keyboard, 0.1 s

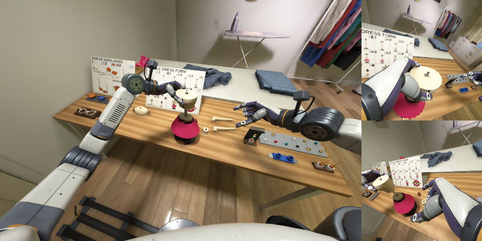R 233 340 356, -80 58 17, 21 0 98, 57, tips 15 -2 125, 15 96 126, 6 44 74, -10 40 66, -21 39 60. L 17 319 460, 80 57 -20, -24 0 -97, 76, tips 15 -1 125, 21 -96 127, 4 -89 125, -12 -90 122, -28 -102 104. Base. Head -8 46. Camera 613, 0 72 70, 100 0 0

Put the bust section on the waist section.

L> f16 x15
